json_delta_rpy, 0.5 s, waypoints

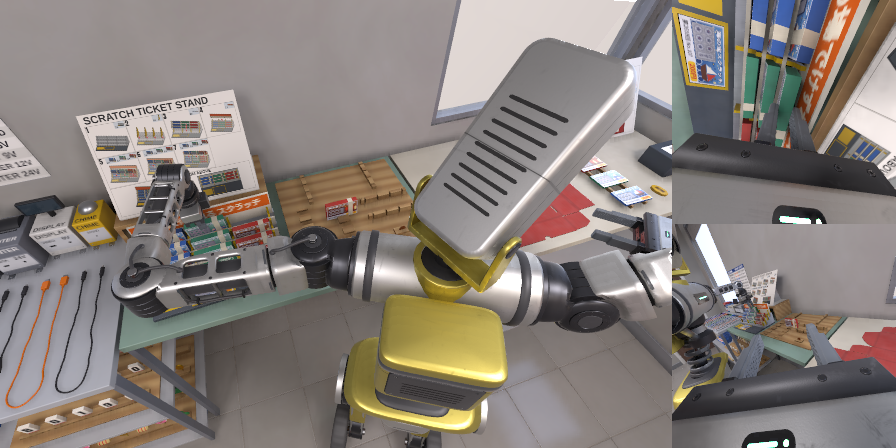R 291 -355 295, 30 95 0, 95 -30 0, 60. L 245 623 165, 19 12 -97, 83 51 23, 17. Base. Camera -286 97 852, 64 16 -75, 20 -98 -3

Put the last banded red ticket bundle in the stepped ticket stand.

{"right": {"position": {"x": 0.0, "y": -0.1, "z": 0.0}}, "left": {"position": {"x": -2.3, "y": -2.1, "z": 12.0}, "grip": 0.29}}
